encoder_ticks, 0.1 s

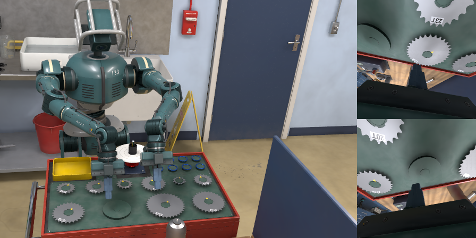R joints 96 4 -105 37 89 -68 43, 709 -102 1029, 40 -5 -92, 13 99 1, 0. L joints 97 7 -104 44 87 -58 33, 723 72 1048, 52 -8 -85, 14 99 0, 0. Torso joints 437. Base. Camera 1837 -374 1898, -82 37 -43, 37 93 9
3135,2095,858,2466,3063,1276,2533,0,3146,2127,869,2548,3040,1390,2421,0,437,0,0,2048

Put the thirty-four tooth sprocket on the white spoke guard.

3125,2090,857,2458,3056,1286,2534,0,3111,2091,877,2470,3037,1413,2381,0,437,0,0,2048
